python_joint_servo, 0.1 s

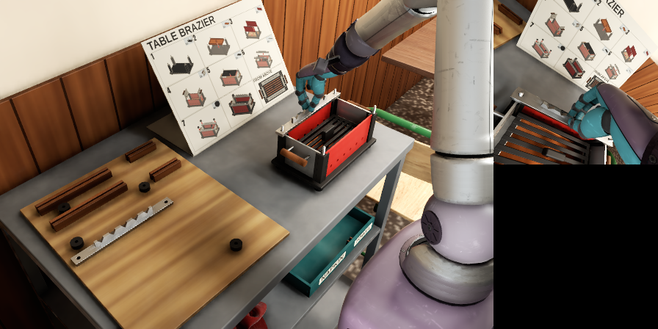R joints 34 28 -2 103 49 27 -74, 521 -233 129, -2 0 -100, 100 -3 -2, 0, tips 15 41 124, 21 55 125, 4 57 125, -10 40 66, -22 39 59. Torso joints 681. Base. Camera -28 526 738, 54 -53 -65, -71 -71 0
arm.servo_j([0.586, 0.482, -0.032, 1.798, 0.857, 0.466, -1.285])
arm.gripper.move(0.000)
arm.move_thumb(0.015, 0.041, 0.124)
arm.move_index(0.021, 0.055, 0.125)
arm.move_middle(0.004, 0.057, 0.125)
arm.move_ring(-0.010, 0.040, 0.066)
arm.move_little(-0.022, 0.039, 0.059)
torso.move(0.681)
base.move(0.000, 0.000, 0.000)

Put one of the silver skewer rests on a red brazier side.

arm.servo_j([0.584, 0.484, -0.032, 1.797, 0.857, 0.465, -1.284])
arm.move_thumb(0.015, 0.040, 0.124)
arm.move_index(0.021, 0.056, 0.125)
arm.move_middle(0.004, 0.058, 0.125)
